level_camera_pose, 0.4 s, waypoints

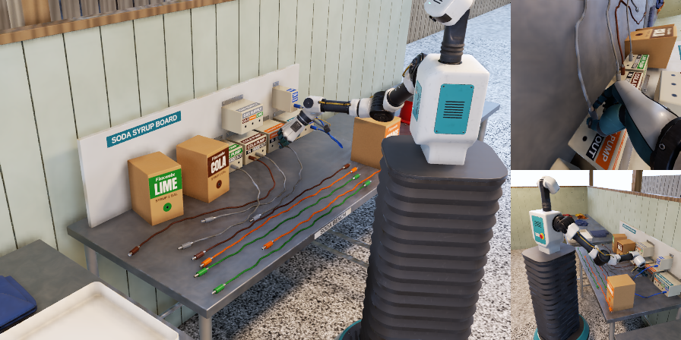R 133 995 2277, -41 75 51, -57 22 -79, 11, tips 16 28 124, 15 65 125, 7 44 67, -10 41 60, -22 40 55. Base. Camera 1053, 0 44 90, 100 -1 0
R533749819459575551443522421011t500500500i500500500m500500500r500500500l500500500 B500500500

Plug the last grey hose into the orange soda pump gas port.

R537749816461574554438522425010t500501500i500499500m500500506r500500505l500499505
